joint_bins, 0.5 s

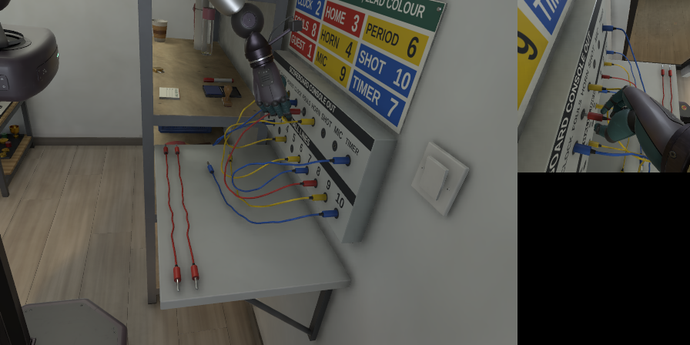R joints -32 57 -37 86 24 23 110, 692 28 273, 59 32 -74, -10 -88 -46, 11, tips 15 28 125, 15 66 125, 6 43 74, -10 40 64, -22 40 56. Torso joints 941. Base. Camera 349 -807 607, 28 81 -51, 96 -25 13

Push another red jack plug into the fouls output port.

128 127 128 130 128 127 128 30 127 130 128 128 127 128 128 128 130 128 128 129 128 128 128 128 128 128 128
